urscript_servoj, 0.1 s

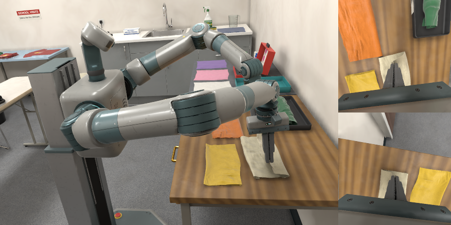R joints 110 24 -111 87 -76 76 -33, 689 -124 902, 10 0 -99, -99 -4 -10, 2. L joints 117 22 -121 90 110 -68 -29, 678 123 903, 11 0 -99, 99 4 11, 2. Torso joints 573. Base. Camera 500 -989 1497, -16 89 -42, 99 13 -9
servoj([1.9193, 0.4241, -1.9356, 1.5205, -1.3318, 1.3279, -0.5837]) # right
rq_move(250) # right
servoj([2.0399, 0.3872, -2.1199, 1.5708, 1.9236, -1.1851, -0.5119]) # left
rq_move(252) # left
set_torso([0.573])
set_base([0.000, 0.000, 0.0000])

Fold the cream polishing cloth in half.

servoj([1.8839, 0.4263, -1.9403, 1.5234, -1.3160, 1.3253, -0.5876]) # right
rq_move(246) # right
servoj([2.0079, 0.3824, -2.1361, 1.5686, 1.9497, -1.1840, -0.5160]) # left
rq_move(255) # left
set_base([0.000, 0.000, -0.0004])
